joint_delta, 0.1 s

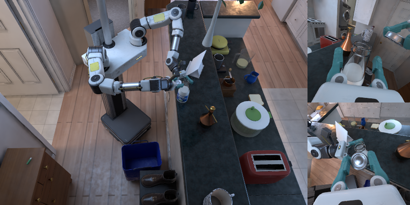R joints 42 83 100 81 137 -56 -49, 570 3 1392, 15 85 -50, 98 -18 0, 41. L joints 54 67 67 122 -26 -46 -44, 581 71 1325, 91 -40 1, -40 -91 0, 72. Torso joints 936. Camera 975 -667 2340, -36 42 -83, 73 69 3

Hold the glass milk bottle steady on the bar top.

R500500500500500500500490 L485503497481505505500500
